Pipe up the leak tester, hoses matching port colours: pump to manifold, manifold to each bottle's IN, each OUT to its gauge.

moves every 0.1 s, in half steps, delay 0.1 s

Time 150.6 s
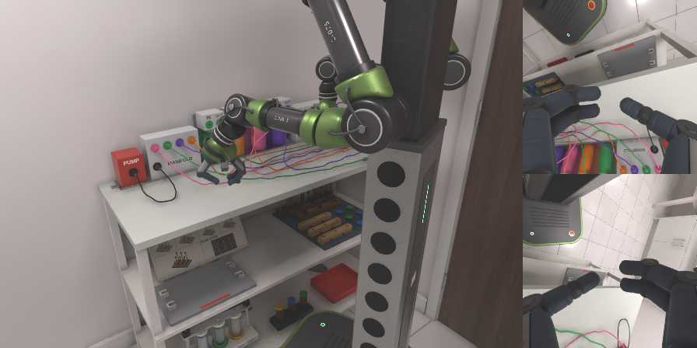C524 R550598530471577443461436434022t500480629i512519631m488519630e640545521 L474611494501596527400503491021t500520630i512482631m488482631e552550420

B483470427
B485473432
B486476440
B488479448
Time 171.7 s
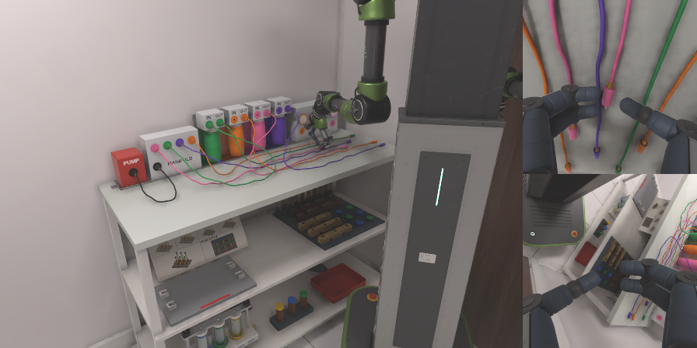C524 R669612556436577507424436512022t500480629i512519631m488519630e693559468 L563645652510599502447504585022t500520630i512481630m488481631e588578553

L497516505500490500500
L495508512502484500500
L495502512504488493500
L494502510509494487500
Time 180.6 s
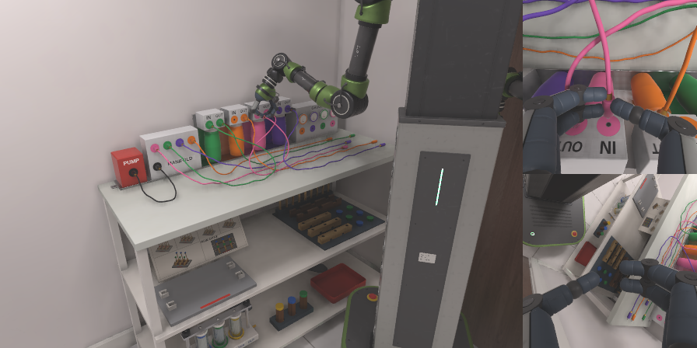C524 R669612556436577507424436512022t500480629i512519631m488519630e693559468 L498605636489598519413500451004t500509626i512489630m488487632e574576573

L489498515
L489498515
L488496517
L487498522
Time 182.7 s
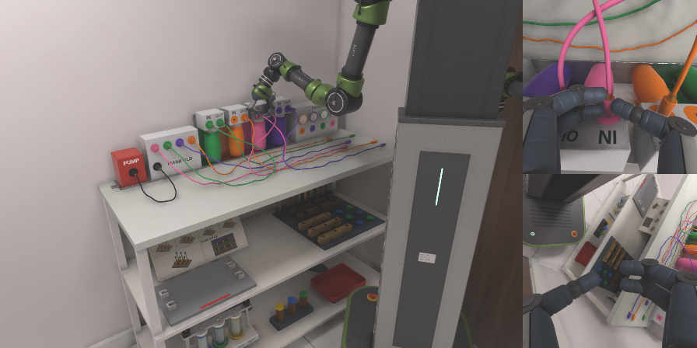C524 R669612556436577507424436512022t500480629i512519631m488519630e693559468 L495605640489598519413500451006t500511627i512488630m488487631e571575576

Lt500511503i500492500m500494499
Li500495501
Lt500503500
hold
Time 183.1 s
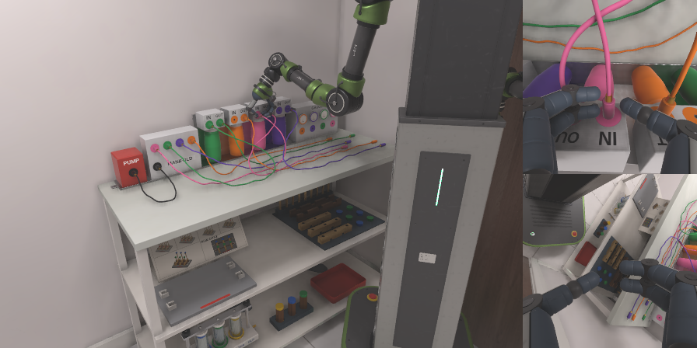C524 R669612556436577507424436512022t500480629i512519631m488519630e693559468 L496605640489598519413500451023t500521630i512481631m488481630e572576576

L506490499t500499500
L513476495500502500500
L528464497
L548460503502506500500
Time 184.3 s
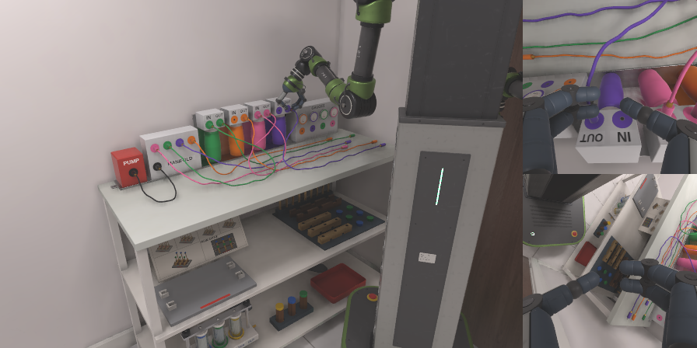C524 R669612556436577507424436512022t500480629i512519631m488519630e693559468 L534602652491597522407499464022t500520630i512481631m488481630e583578570

L608546554504514499500
L605548559504514499500
L604552561502516500500
L600556562502516500500
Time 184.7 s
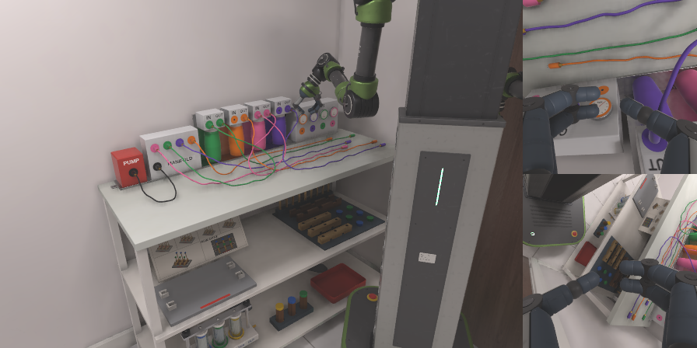C524 R669612556436577507424436512022t500480629i512519631m488519630e693559468 L552611663492597524404499472022t500520630i512481631m488481630e585577571

L594558565502518500500
L591560568504518499500
L588562571503520497500
L584566572503522497500
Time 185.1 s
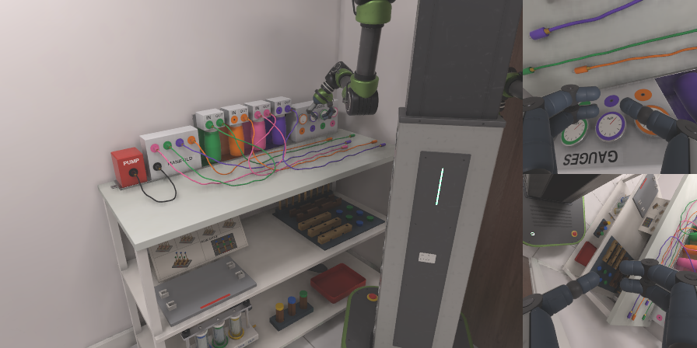C524 R669612556436577507424436512022t500480629i512519631m488519630e693559468 L569621675495596526402500483022t500520630i512481631m488481630e587576578

L574566568503524497500
L562566559503526495500
L544560545503522495500
L527550526501518496500
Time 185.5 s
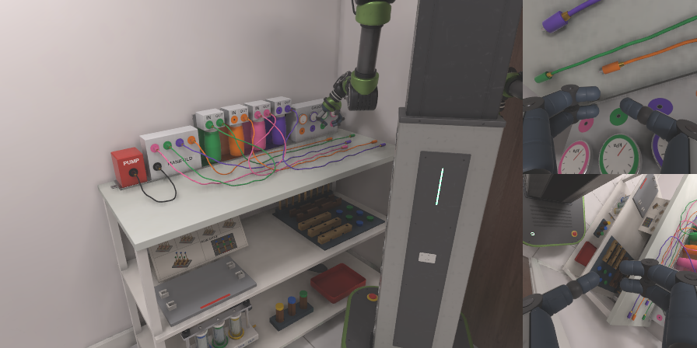C524 R669612556436577507424436512022t500480629i512519631m488519630e693559468 L581633686501596527400502497022t500520630i512481631m488481630e589574586

L513532511501512496500
hold
L500504498
hold
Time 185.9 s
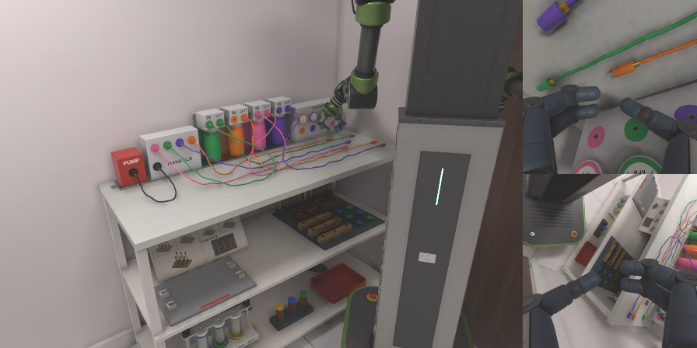C524 R669612556436577507424436512022t500480629i512519631m488519630e693559468 L583638688504596527400504503022t500520630i512481631m488481630e590574587

hold
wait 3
L498496499
hold
hold
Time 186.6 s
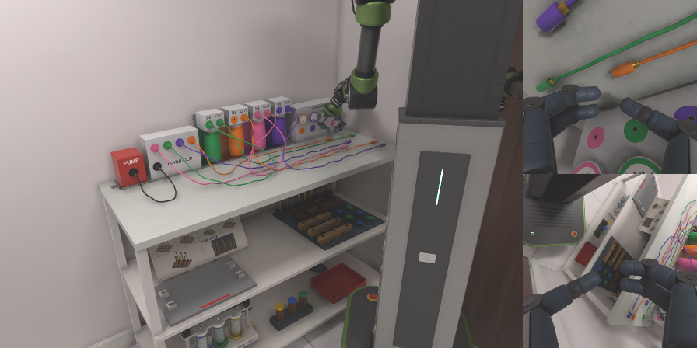C524 R669612556436577507424436512022t500480629i512519631m488519630e693559468 L583638688504596527400504503022t500520630i512481631m488481630e590574587

hold
L500516498
L500532498
L500546498
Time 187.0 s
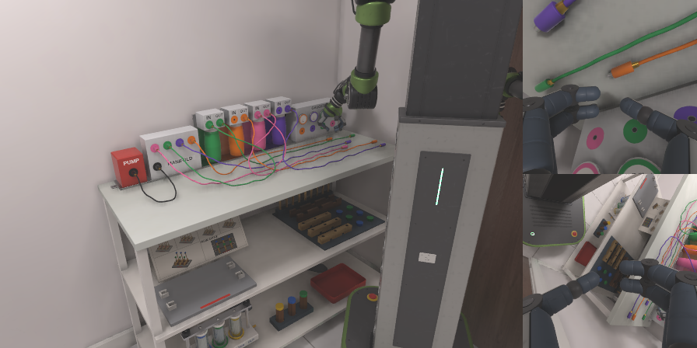C524 R669612556436577507424436512022t500480629i512519631m488519630e693559468 L582640688504596527400504503022t500520630i512481631m488481630e590574587

L498544500
L500538498
L499528496500504500500
L501516494500514500500
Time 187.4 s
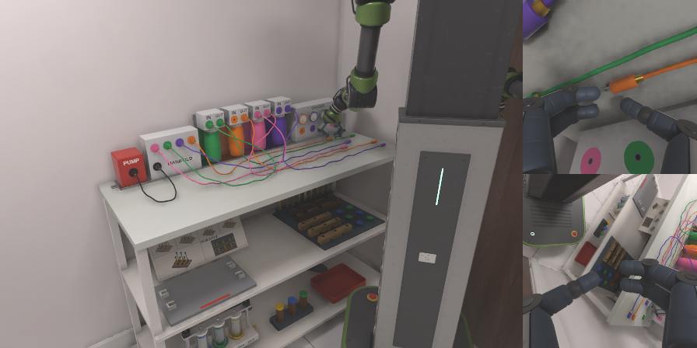C524 R669612556436577507424436512022t500480629i512519631m488519630e693559468 L582647688504596527400504503022t500520630i512481631m488481630e590573588

L502506491500524500500
L503500487500534500500
L502498485502540500500
L502498483502544500500
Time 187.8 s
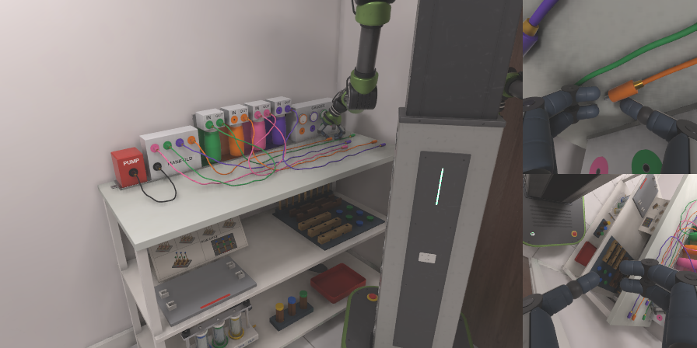C524 R669612556436577506424436512022t500480629i512519631m488519630e693559468 L583648686509596526402504521022t500520630i512481631m488481630e589575584

L502498483502544500500
L500498484500544500500
L500498484500544500500
L498500482500544500500
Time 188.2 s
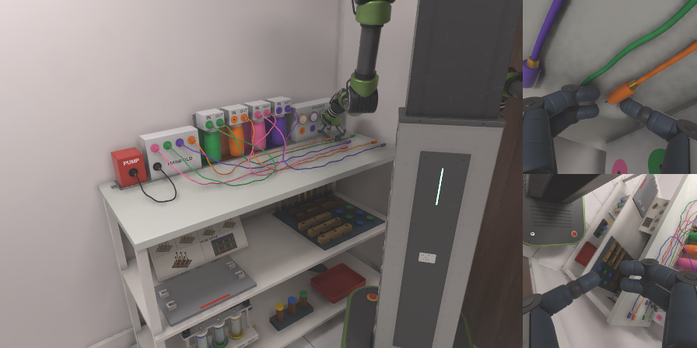C524 R669612556436577507424436512022t500480629i512519631m488519630e693559468 L583648683516596522412504547022t500520630i512481631m488481630e587576578

L495498481500546500500
L495500481500546500500
L493498481502546500500
L492500483502544500500
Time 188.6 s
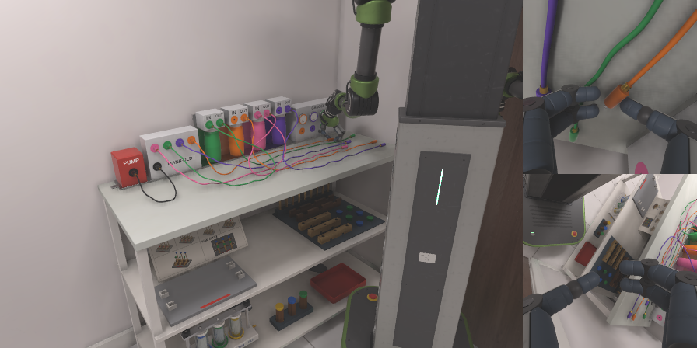C524 R669612556436577507424436512022t500480629i512519631m488519630e693559468 L583648680522596517428504569022t500520630i512481631m488481630e586577574

L488500484502544500500
L487502489500540500500
L487502491500536500500
L490502492500528500500
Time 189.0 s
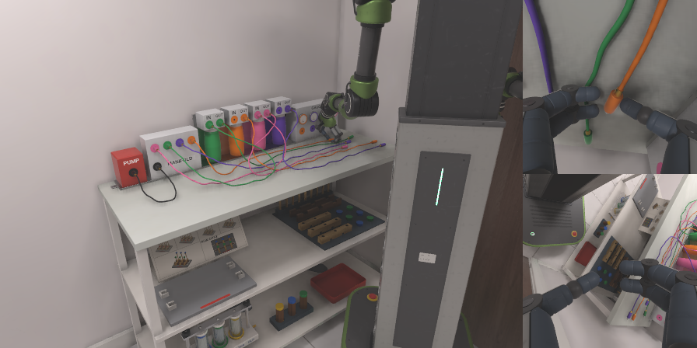C524 R669612556436577507424436512022t500480629i512519631m488519630e693559468 L581649678525596511447504585022t500520630i512481631m488481630e585577573

L494502493500520500500
Li500501500
hold
L500502498
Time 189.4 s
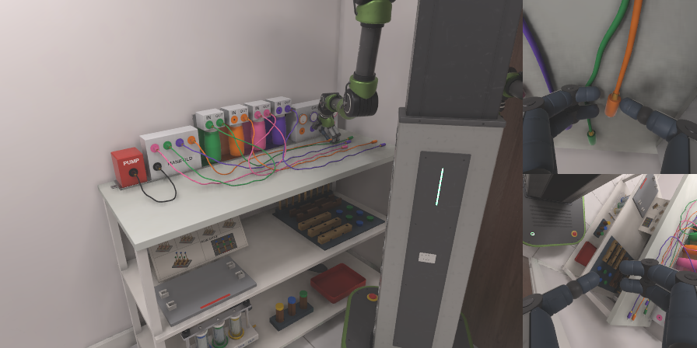C524 R669612556436577507424436512022t500480629i512519631m488519630e693559468 L580649678526596509455504589022t500520630i512481630m488481630e585577573

hold
hold
Lt500495500i500505500m500505500
hold
Lt500495500
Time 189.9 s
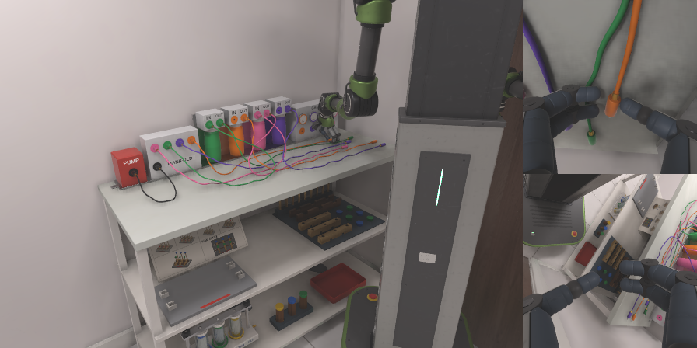C524 R669612556436577507424436512022t500480629i512519631m488519630e693559468 L580649677526596509455504589018t500518630i512483630m488483630e585577573

Lt500495500i500505500m500505500
Lt500495500i500505500m500505500
Lt500499500m500500501
Li500505500m500499500
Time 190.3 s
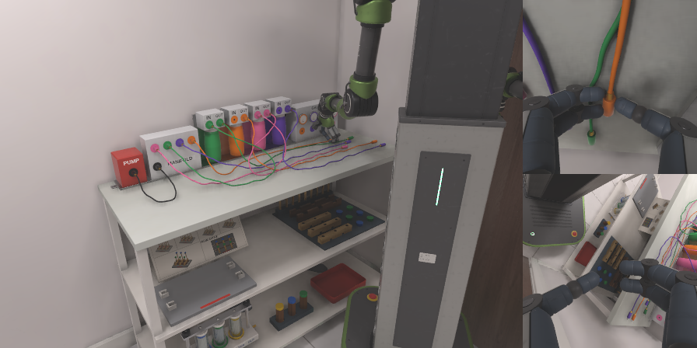C524 R669612556436577507424436512022t500480629i512519631m488519630e693559468 L580649677526596509455504589009t500513630i512487631m488487631e585577573

Lt500501499i500502500
Lt500495497i500503498m500504498
L500502500t500494497
Lt500494497m500505498
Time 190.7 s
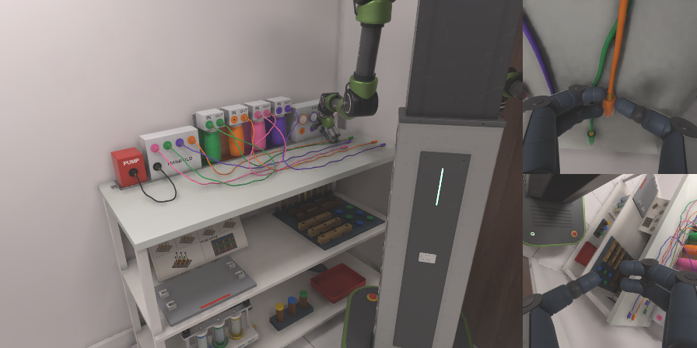C524 R669612556436577507424436512022t500480629i512519631m488519630e693559468 L580649677526596509455504589009t500513629i512488630m488487631e585577573

Lt500494497i500504498
Lm500505498
Lt500494497m500506497
Li500505498
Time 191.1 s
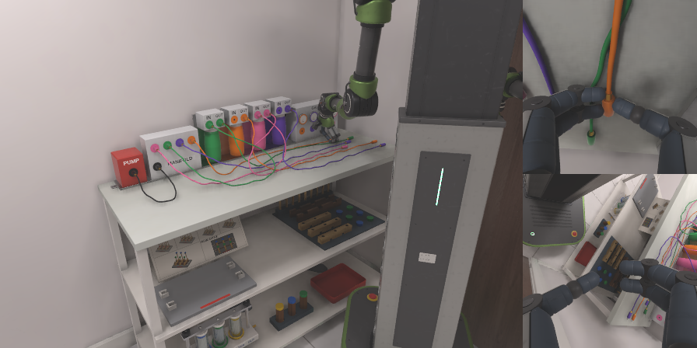C524 R669612556436577507424436512022t500480629i512519631m488519630e693559468 L580649677526596509455504589007t500511628i512487630m488486631e585577573

hold
Lt500493496i500506497m500507496
hold
L499492496
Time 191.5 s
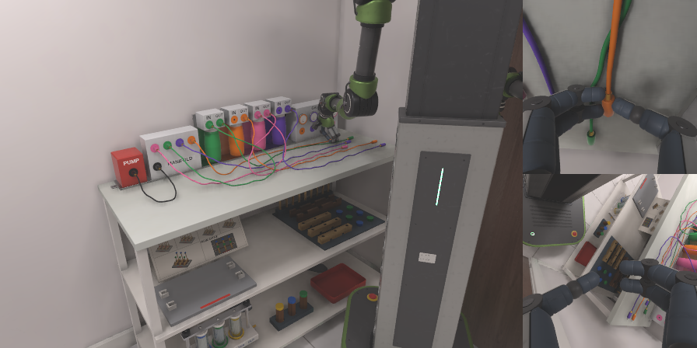C524 R669612556436577507424436512022t500480629i512519631m488519630e693559468 L580649677526596509455504589007t500511628i512487630m488486631e585577573

L501474494502498500500t500492496i500507497m500508496
L497450480502492501500
L495424462502484501500t500491495i500508496m500509495
L487410437500476502500
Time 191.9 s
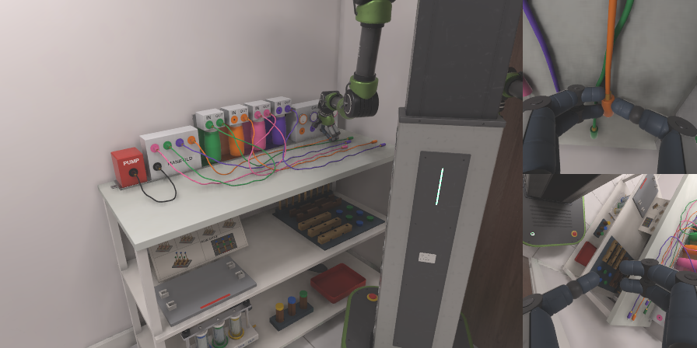C524 R669612556436577506424436512022t500480629i512519631m488519630e693559468 L580643676525596510453503588006t500510628i512487631m488486631e586578568

L478406419500468502500
L464412406500462502500t500491494i500510495m500511494
L451420401500458502500
L439428402500456502500t500490493i500510494
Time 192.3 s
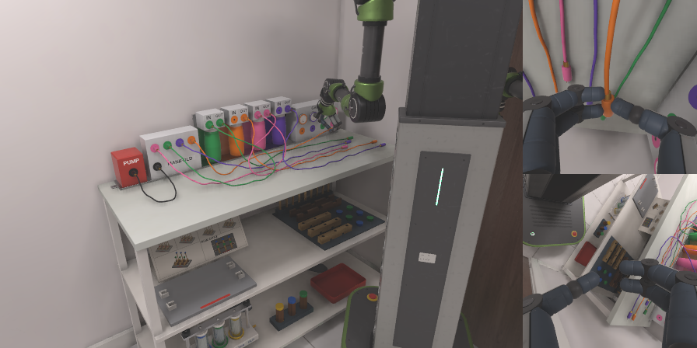C524 R669612556436577507424436512022t500480629i512519631m488519630e693559468 L575627662522596516436502577006t500509627i512487631m488486631e588578552

L428436407499454502500
L418442409499454502500t500489494i500511494m500512494
L409450413497454503500
L400456420497454503500t500489493i500512493m500513493
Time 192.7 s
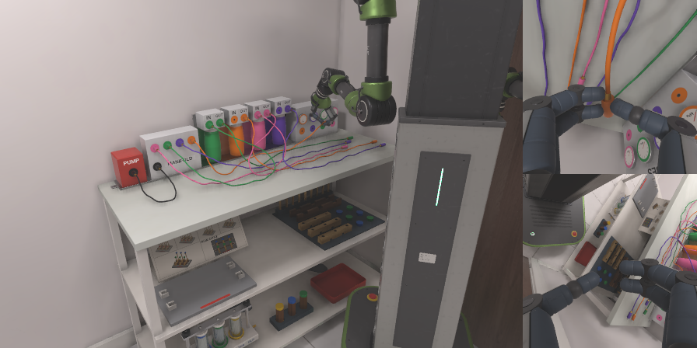C524 R669612556436577507424436512022t500480629i512519631m488519630e693559468 L562616646516596522418501557005t500509626i512487631m488486631e592577541

L395462425497456503500
L388466431497456503500t500488492i500513492m500514492
L385472434496456501500
L380474439496456501500
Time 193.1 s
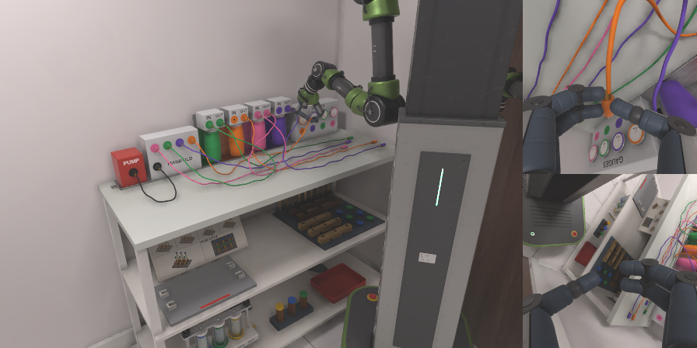C524 R669612556436577507424436512022t500480629i512519631m488519630e693559468 L544609632509597524406501533005t500509627i512487631m488486631e597576542

L377478444496456501500
L374482449497458503500
L373486451497458503500
L369488454496458501500
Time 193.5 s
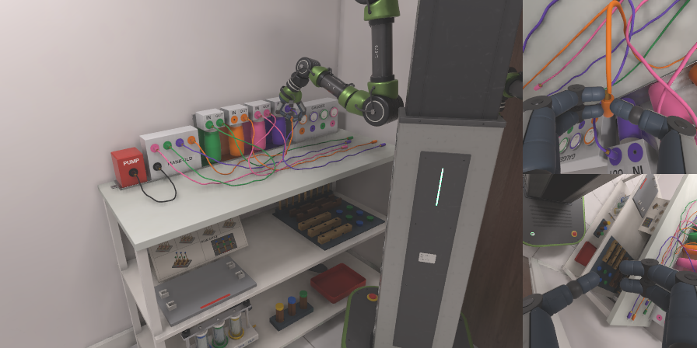C524 R669612556436577507424436512022t500480629i512519631m488519630e693559468 L523605623503597524400501508005t500509627i512487631m488486631e595578551

L368490458498456500500
L368492465498456500500
L369494469497456503500
L373496478497458503500
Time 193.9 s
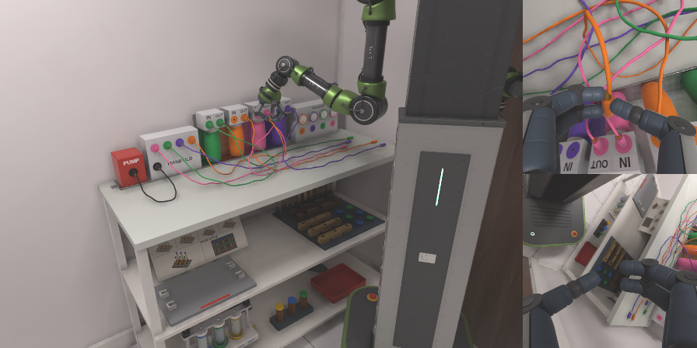C524 R669612556436577507424436512022t500480629i512519631m488519630e693559468 L499604616497597523402501481005t500509627i512487631m488486631e583578561

L384502489497460503500
L405504501498466500500
L435506512498476500500
L464506513500486500500
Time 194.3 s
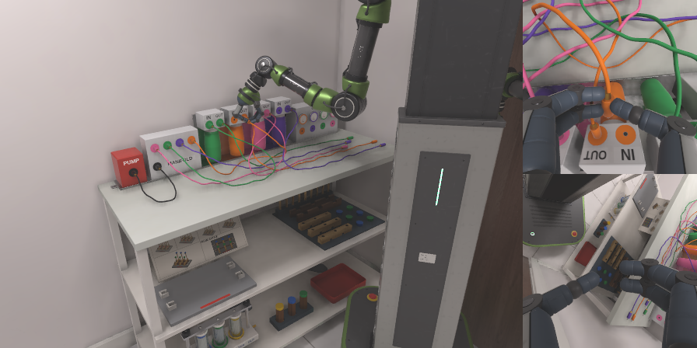C524 R669612556436577507424436512022t500480629i512519631m488519630e693559468 L480604614492598520409501459005t500509627i512487631m488486631e570576569

L486504510
L497500503500498502500
hold
hold
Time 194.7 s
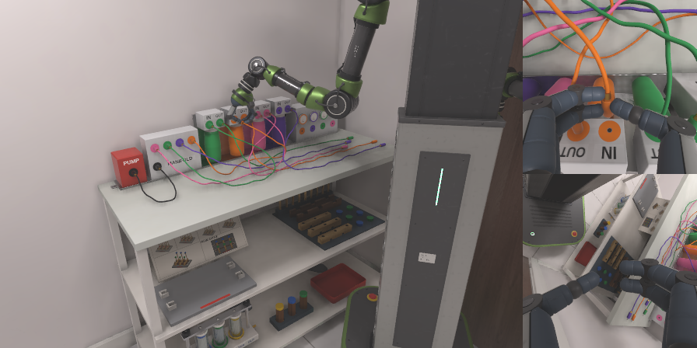C524 R669612556436577507424436512022t500480629i512519631m488519630e693559468 L476605616490598520411500455005t500509626i512487631m488486631e568576570

L502498500
hold
hold
L504498501
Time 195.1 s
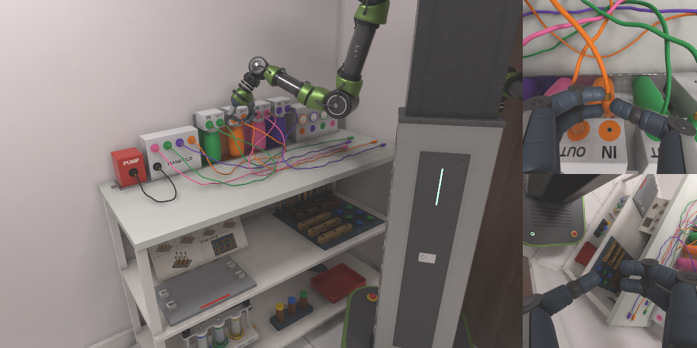C524 R669612556436577507424436512022t500480629i512519631m488519630e693559468 L476605616490598520410500455005t500509626i512487631m488486631e568576570

hold
hold
hold
hold
